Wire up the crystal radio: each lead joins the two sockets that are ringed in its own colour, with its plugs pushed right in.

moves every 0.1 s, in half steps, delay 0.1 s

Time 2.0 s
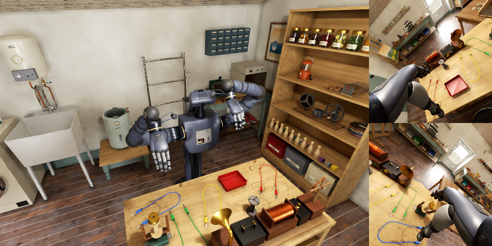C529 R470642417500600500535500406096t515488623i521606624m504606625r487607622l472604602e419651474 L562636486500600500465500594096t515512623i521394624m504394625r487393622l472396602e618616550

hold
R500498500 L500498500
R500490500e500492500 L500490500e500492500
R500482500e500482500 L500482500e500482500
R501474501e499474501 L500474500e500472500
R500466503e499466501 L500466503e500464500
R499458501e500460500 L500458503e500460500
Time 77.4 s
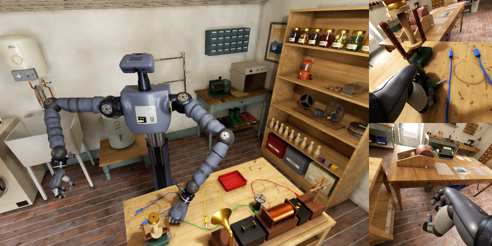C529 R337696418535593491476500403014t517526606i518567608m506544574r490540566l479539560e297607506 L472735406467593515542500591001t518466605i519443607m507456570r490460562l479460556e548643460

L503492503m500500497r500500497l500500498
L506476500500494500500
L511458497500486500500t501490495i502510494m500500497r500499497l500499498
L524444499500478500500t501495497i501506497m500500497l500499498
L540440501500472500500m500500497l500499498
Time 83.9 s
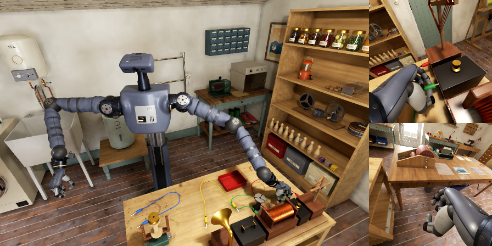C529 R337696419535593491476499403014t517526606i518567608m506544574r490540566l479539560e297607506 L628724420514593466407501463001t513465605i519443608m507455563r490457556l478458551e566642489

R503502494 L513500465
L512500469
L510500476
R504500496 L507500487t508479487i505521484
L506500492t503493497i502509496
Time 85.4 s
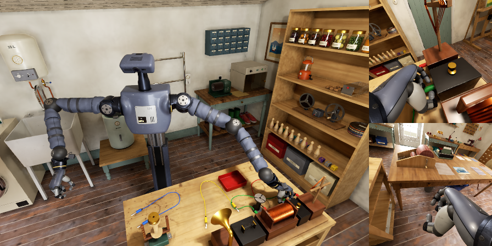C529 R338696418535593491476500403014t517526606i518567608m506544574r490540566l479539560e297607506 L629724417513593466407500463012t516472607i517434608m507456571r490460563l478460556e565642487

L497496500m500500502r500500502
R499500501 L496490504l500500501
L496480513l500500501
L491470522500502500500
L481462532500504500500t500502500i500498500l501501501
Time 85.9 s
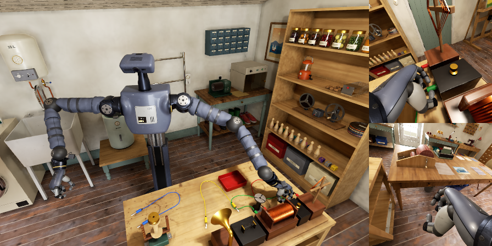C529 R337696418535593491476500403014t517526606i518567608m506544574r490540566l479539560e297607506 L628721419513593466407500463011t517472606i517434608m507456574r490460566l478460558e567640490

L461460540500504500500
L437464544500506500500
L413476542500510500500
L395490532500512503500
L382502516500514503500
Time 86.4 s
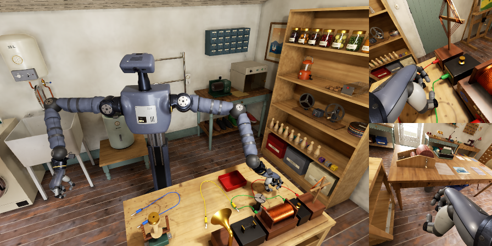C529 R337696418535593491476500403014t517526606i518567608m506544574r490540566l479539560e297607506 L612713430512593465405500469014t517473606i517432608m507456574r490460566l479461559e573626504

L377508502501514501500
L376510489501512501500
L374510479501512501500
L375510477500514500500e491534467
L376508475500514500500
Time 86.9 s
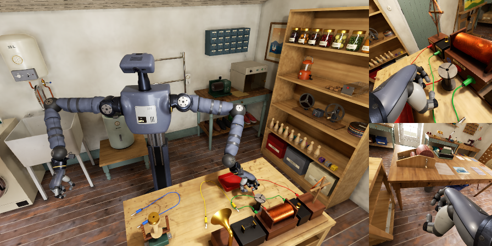C529 R337696418535593491476500403014t517526606i518567608m506544574r490540566l479539560e297607506 L578715428507593464402500481014t517473606i517432608m507456574r490460566l479461559e573626505

L377506474500512500500
L377510474501512501500
L377510471501512501500
L382508464500512500500e461558440
L386506454500514500500e453556434
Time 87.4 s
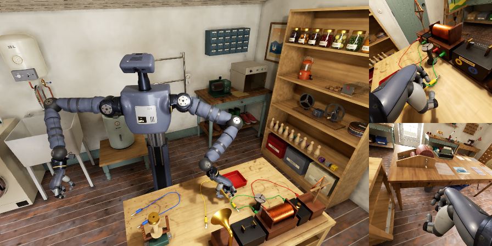C529 R337696418535593491476500403014t517526606i518567608m506544574r490540566l479539560e297607506 L544717421503593464400500493014t517473606i517432608m507456574r490460566l479461559e567641493

L396510447500512500500e449554435
L412518446500512500500e449546441
L434526455499512501500
L458530468499508501500
L476530484500506500500
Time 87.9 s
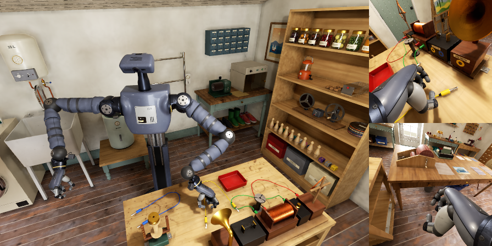C529 R337696418535593491476500403014t517526606i518567608m506544574r490540566l479539560e297607506 L520721408498593464400500504014t517473606i517432608m507456574r490460566l479461559e554654477

L492524494
L500514500500502500500
L501506501
hold
hold
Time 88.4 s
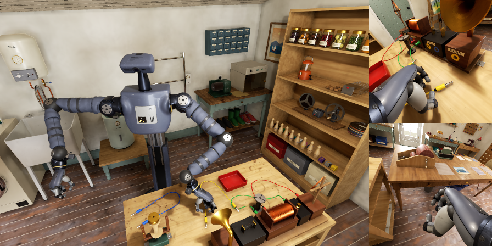C529 R337696418535593491476500403014t517526606i518567608m506544574r490540566l479539560e297607506 L518726406498593464400500506014t517473606i517432608m507456574r490460566l479461559e551657475

hold
L500506494
L499516487
L498526480
L498532474
L499532479
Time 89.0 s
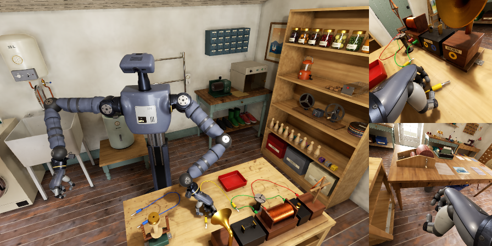C529 R337696418535593491476500403014t517526606i518567608m506544574r490540566l479539560e297607506 L518730403498593464400500506014t517473606i517432608m507456574r490460566l479461559e549659474

L500528489t500496500i500505500
L500520497t500495500
L499512501i501506500
L499508501501500501500i501505500
Li501505500
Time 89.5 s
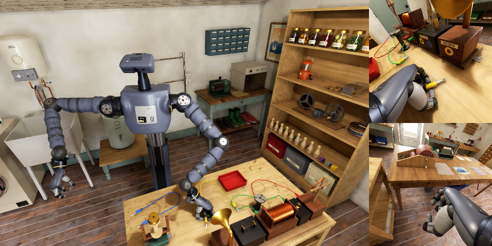C529 R337696418535593491476500403014t517526606i518567608m506544574r490540566l479539560e297607506 L517735401498593464400500506007t518469606i518438608m507456574r490460566l479461559e545661472

L503508500t500498500i500505500
Lt500497500i500505500
Lt500501500i500501500
Lt500495498i501505497m500500499r500500499l500500499
Lt501489495i502510494m500500497r500500497l500500498
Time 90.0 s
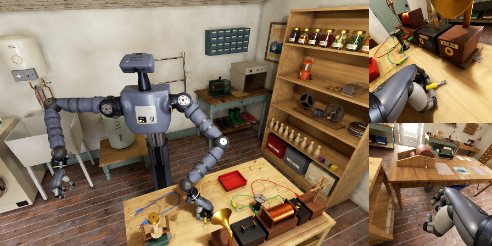C529 R337696418535593491476500403014t517526606i518567608m506544574r490540566l479539560e297607506 L518735401497593464400500506004t518468606i518443608m507456574r490460566l479461559e545661472

Lt501485493i502513492l501500497
Lm500500497r500500497
Lt501486494i502514493m500500497r500500497l501499497
Lm500500497
Lm500500497r500500497l500500498
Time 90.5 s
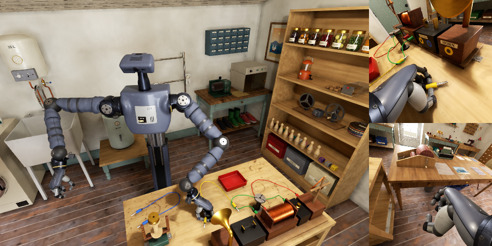C529 R337696418535593491476500403014t517526606i518567608m506544574r490540566l479539560e297607506 L517735400497593464400499506001t518466605i520443607m507456569r491460561l479461555e545662472

L501500501t502486493m500500497r499500497l500500498
L501494501500498500500e503492494
L501478501500494500500m500500497r500499498l500499498
L501458501500488500500t501490494i502510494m500500497r500499498
L503442500500480500500t501495497i501506497
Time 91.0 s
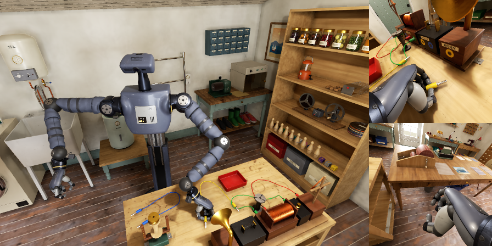C529 R337696418535593491476500403014t517526606i518567608m506544574r490540566l479539560e297607506 L518732401498593464400499503001t518466606i519444608m507456565r490460558l479460552e546660472

L509436497501474499500m500499498r500499499l500499499
L516448488501468499500t501494497i502507496
R500500500 L520468481501466501500t501492496i502509495r500499499
L523492475501470501500t500493496r499499499l500499499e479498476
L523512472501476499500t500494497i500507496r499499499e475502474
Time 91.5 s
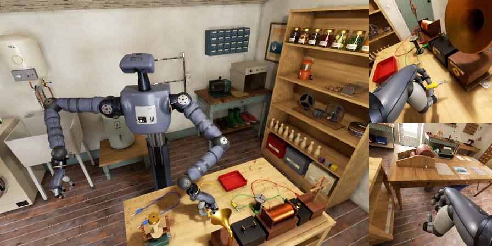C529 R337696418535593491476500403014t517526606i518567608m506544574r490540566l479539560e297607506 L521720399507594466402499479002t518466606i519443608m507455562r490459557l478459551e544658468

L516524473501484499500r499498499e474508478
L510524476500490500500r500499500e476508484
L506516483
L503510492
L501504496
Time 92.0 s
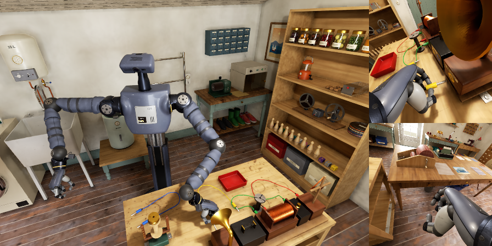C529 R337696418535593491476500403014t517526606i518567608m506544574r490540566l479539560e297607506 L525725392512594468406500465002t517466606i518443608m507455562r490457556l478458550e538659463

L503502497
hold
L500500497
hold
hold
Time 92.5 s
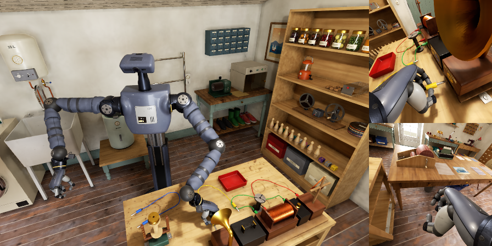C529 R337696418535593491476500403014t517526606i518567608m506544574r490540566l479539560e297607506 L526725391512594467406500466002t517466606i518443608m507455562r490457556l478458550e538660462

hold
L501498499499494499500
L503498497497490500500
L503498492497492500500
L506498489499494499500
L504498487499496499500
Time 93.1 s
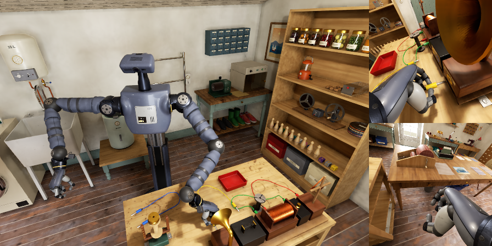C529 R337696418535593491476500403014t517526606i518567608m506544574r490540566l479539560e297607506 L526725390514593467408500461002t517466606i518443608m507455562r490457556l478458550e536660461

L504500487
L504500487
L504500490
hold
hold
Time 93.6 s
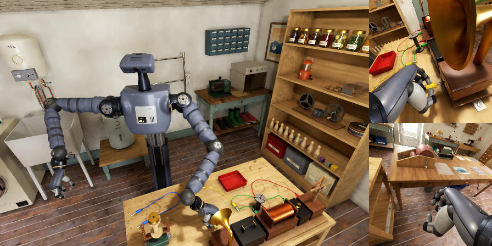C529 R337696418535593491476500403014t517526606i518567608m506544574r490540566l479539560e297607506 L527725387515593466409500459002t517466606i518443608m507455562r490457556l478458550e534660459

hold
L503498494t501491495i502510494m500500501l500500501
L506498486t502488493i503513492
L507498482
L507498479t502485492i503515491
L507498476t503482490i504518489
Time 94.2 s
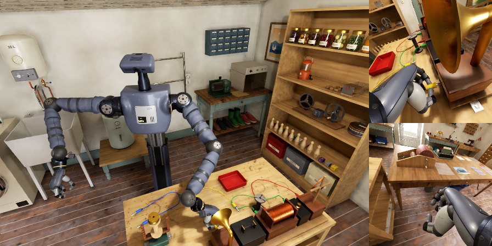C529 R337696418535593491476500403014t517526606i518567608m506544574r490540566l479539560e297607506 L528724385515593467409500459002t517466606i518443607m507455563r490457556l478458551e533659458

L510498476t504480488i505520487m500500499
L510498473t505478486i505522485
L512498466t506475484i506524482
L513498462t507473481i506526479
L513498465
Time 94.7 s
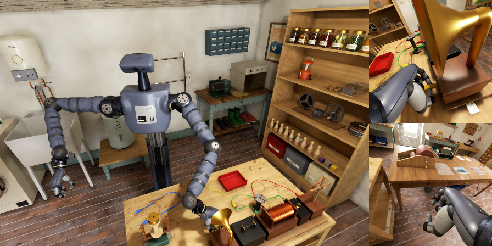C529 R337696419535593491476499403014t517526606i518567608m506544574r490540566l479539560e297607506 L529724382515593467409500459000t514465605i518443608m507455562r490457556l478458551e530659456

L512496475
L510496476t509475483
L512496475
Lt507480488i505522485
L509496480t503493497i502509496
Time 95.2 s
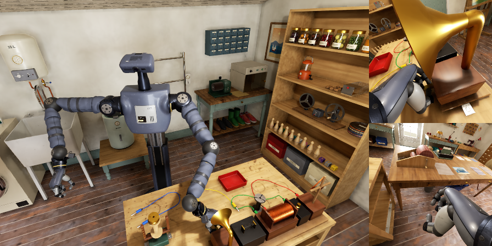C529 R337696419535593491476499403014t517526606i518567608m506544574r490540566l479539560e297607506 L530725380515593467409500459000t512463604i518442608m507455562r490457556l478458551e529659455

L506498486t500501500i500499500
L506498492t501502500i500498500
L500500500t500504501i499498499
L499502504t500505500i499497499
R501498501 L500500506t503507500i499494499m500501505r500502503l501502503
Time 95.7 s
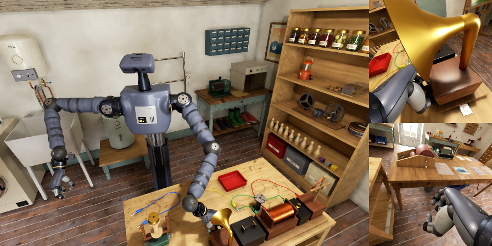C529 R337696418535593491476500403014t517526606i518567608m506544574r490540566l479539560e297607506 L530724379515593466409500459005t512467605i518439608m507455562r490457556l478458551e530659455

Lt504503501m500501506r500503504l500501503
L501500501t505501501i500498500m499500507r500500505l500501504
Lm499500506r500500503
Lm500500505r500500502l501502504
R499500501 L499500499m500500504r500500502
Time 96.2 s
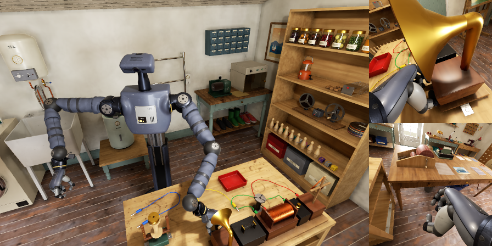C529 R338696418535593491476500403014t517526606i518567608m506544574r490540566l479539560e297607506 L530724379515593466409500459011t517471606i518435608m506456571r490459561l478460556e530659456

L499500499m500500502r500500502l501501503
Lr500500502
Lm500500501r500500502
hold
Lr500501501
Lm500500501r500501501
L501498501
L499492504m500500501e508492500
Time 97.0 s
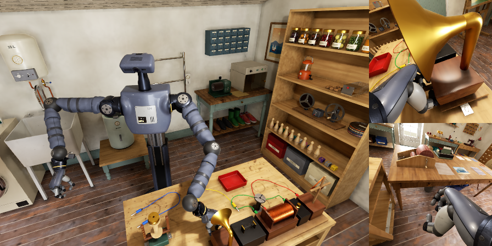C529 R337696418535593491476500403014t517526606i518567608m506544574r490540566l479539560e297607506 L530724379515593466409500459010t517471606i518435608m506456574r490460565l479461559e530659455

L496480513500502500500
L493468524500506500500
L493470524500508500500e528502523
L496484513e505524523
Le485540522
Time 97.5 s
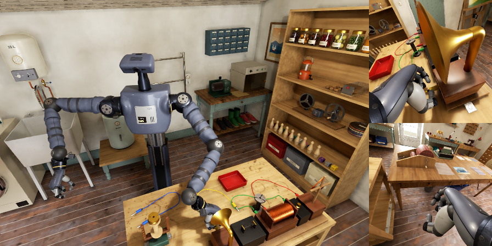C529 R337696418535593491476500403014t517526606i518567608m506544574r490540566l479539560e297607506 L529719383514593466407500463010t517471606i518435608m506457575r490460566l479461559e535657458

Le476544521
Le471542522
Le468542522
Le464540521
Le463538519
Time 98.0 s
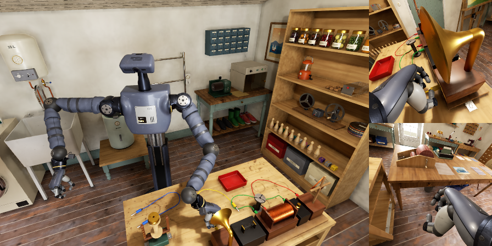C529 R337696418535593491476500403014t517526606i518567608m506544574r490540566l479539560e297607506 L529718383513593466407500463010t517471606i518435608m506457575r490460566l479461559e529669464

Le459536518
Le456534518
L500500500e452532516
Le447530515
Le445526512
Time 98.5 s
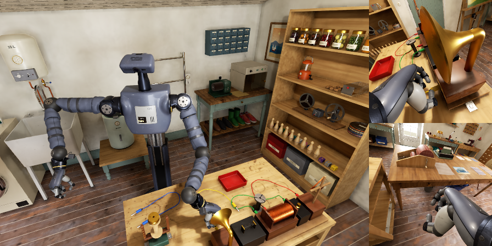C529 R337696418535593491476500403014t517526606i518567608m506544574r490540566l479539560e297607506 L529718383513593466407500463010t517471606i518435608m506457575r490460566l479461559e517678468

Le443522510
Le440518507
Le439514506
Le436508503
Le435504502
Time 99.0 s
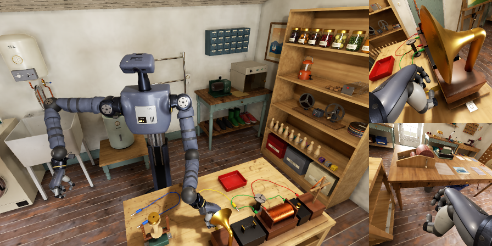C529 R337696418535593491476500403014t517526606i518567608m506544574r490540566l479539560e297607506 L529718383513593466407500463010t517471606i518435608m506457575r490460566l479461559e501684471

R500500500 Le435500499
Le435496496
L500492514499510499500t501498499i500502499m500500499
L496476542499526499500t501491497i501509496m500500497r500500498l500500499e506534561
L500470566500544500500t500496499i500504499m500500499r500499500l501500500e553550599
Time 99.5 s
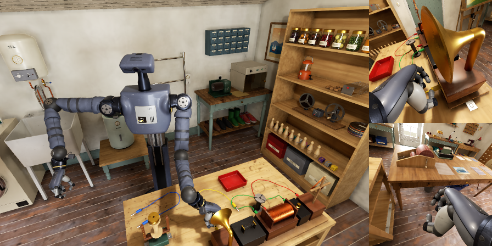C529 R337696418535593491476500403014t517526606i518567608m506544574r490540566l479539560e297607506 L528718384512593465406500466010t517471606i518435607m506457574r490460566l479461559e486685472

L506478581500560500500t501490496i502509496m500500498r500499498l500500498e594546623
L510492585500568500500t500504502i499496502m500500502r500500501l500500501e601532636
L511502584501570501500e594514640
L516506582501572501500
L517508584500572500500r500500501
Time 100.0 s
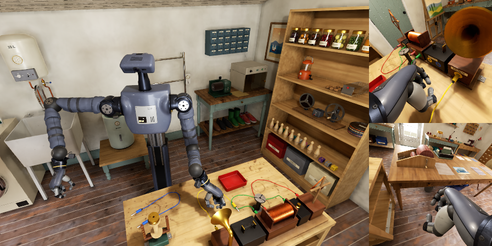C529 R337696418535593491476500403014t517526606i518567608m506544574r490540566l479539560e297607506 L529713403496593464401500513001t518465604i519440606m506457573r490460565l479461559e507694505

L518508585499572501500i500500501
L518506585499570501500
L520506584500570500500e618402611
L518508582501570501500
L516510577501570501500
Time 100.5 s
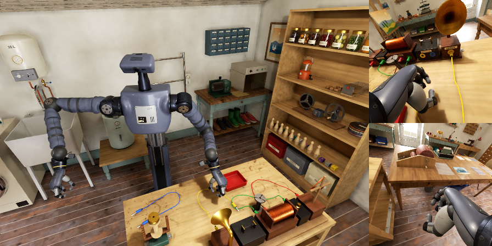C529 R337696418535593491476500403014t517526606i518567608m506544574r490540566l479539560e297607506 L533715429473593477436501577007t518469606i518437608m506457574r490460566l479461560e535679540

L514512570500568500500
L513516560500564500500e598358495
L511520545501558501500e576386469
L509520527501546501500e544436465
L504518513499530501500e513488479
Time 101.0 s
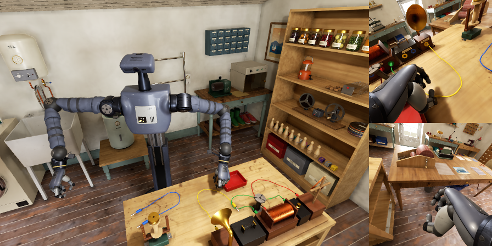C529 R337696418535593491476500403014t517526606i518567608m506544574r490540566l479539560e297607506 L536719448465593498493500600007t518469606i518437608m506457574r490460566l479461560e562643545

L499514504499518501500
hold
hold
hold
hold
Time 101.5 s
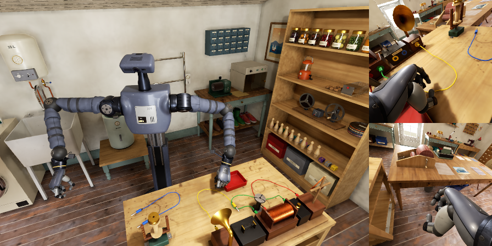C529 R337696418535593491476500403014t517526606i518567608m506544574r490540566l479539560e297607506 L536722449464593503508500600007t518469606i518437608m506457574r490460566l479461560e564642542

L496512501500502500500
L491524503
L484536501
L480544502
L482542501
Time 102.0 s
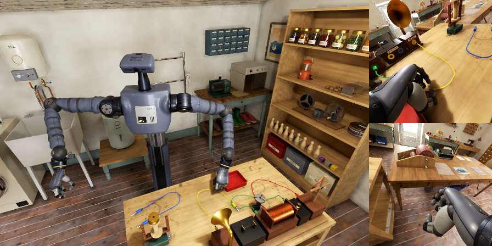C529 R337696418535593491476500403014t517526606i518567608m506544574r490540566l479539560e297607506 L534728450464593503509500600007t518469606i518437608m506457574r490460566l479461560e563645541

L484536501501500499500t500496501i501505500
L492526500
L499516501500500500500t500496500i501505500
Li500505500
Lt499498500i500505500
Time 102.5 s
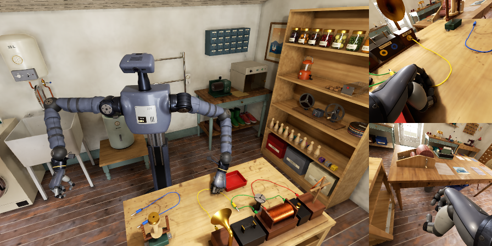C529 R337696418535593491476500403014t517526606i518567608m506544574r490540566l479539560e297607506 L531735450464593503509500600001t518465606i519442608m506457574r490460566l479461560e561650540

Lt499498500i500505500
Lt499498500i500505500
Lt500497500i501505499
Li501504499
Lt500496500i501504499
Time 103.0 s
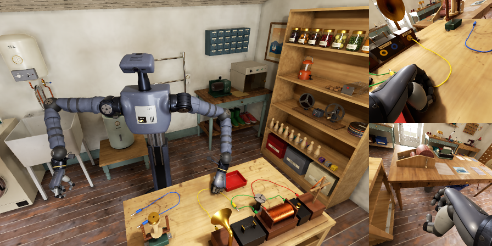C529 R337696418535593491476500403014t517526606i518567608m506544574r490540566l479539560e297607506 L531735450464593503509500600000t518463606i519449608m506457574r490460566l479461560e561650540

Lt500501500i500501500
Lt500495497i501506496m500500498r500500499l500500499
Lt501489493i502511492m500500497r500500497l501500497
L499504501t501484491i502514490m500500497
L496502501i502514490m500500497r500500497l501499497
L494502500m500500497r500500497l501500497
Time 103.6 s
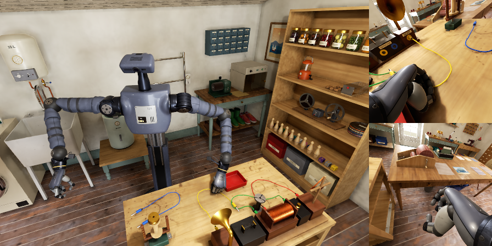C529 R337696418535593491476500403014t517526606i518567608m506544574r490540566l479539560e297607506 L531735450464593503509500600000t518462606i520449607m506457572r490460564l479461557e561650540

L484500498m500500497r500500497l500500498
L475500497m500500497r500500497l500500498
L465500492m500500497r500500497l500500498
L458498491m500500497l500499498
L452500491i503515489m500500497r500499498l500499498
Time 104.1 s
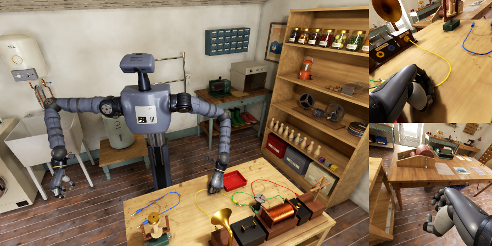C529 R337696418535593491476500403014t517526606i518567608m506544574r490540566l479539560e297607506 L526735449464593504510500600000t518462606i520449608m506456567r490460559l479460554e561652539

L451500489t501486492i502513491m500500497
L451500489t501491495i502509494m500499498r499499498l500499499
L452500491t501490495i502510494r499499499l500499499
L455500496t500493496i501508495m500499499
L456500503i502508495r500498499l500499499
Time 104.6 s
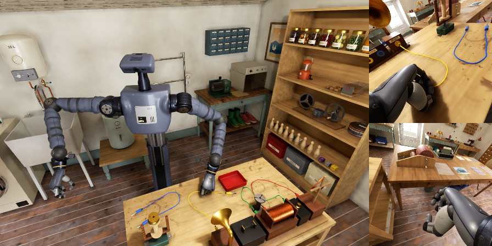C529 R337696418535593491476500403014t517526606i518567608m506544574r490540566l479539560e297607506 L513735446464593504509500600000t518462606i519449608m506456563r490459557l478459551e554661539

L463500513t500492496
L467500523
L473500532
L477500536
L480500534
